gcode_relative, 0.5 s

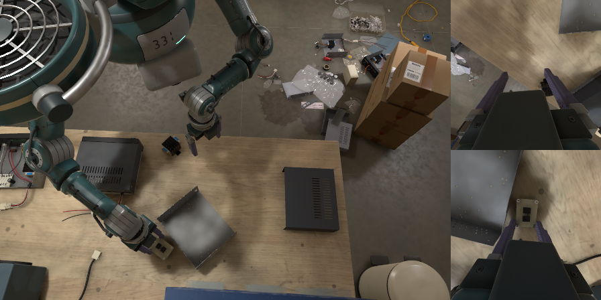R 352 -309 25, 14 3 -99, 22 -98 0, 43. L 241 -12 105, 0 0 -100, 0 -100 0, 80. Camera 582 -228 935, -31 27 -91, 67 74 -1

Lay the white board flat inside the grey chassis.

T1 G91 G1 X2.0 Y17.8 Z63.3 A-0.8 B-8.8 C4.1 S37.7
T2 G91 G1 X0.0 Y0.0 Z0.0 A0.0 B0.0 C0.0 S68.6
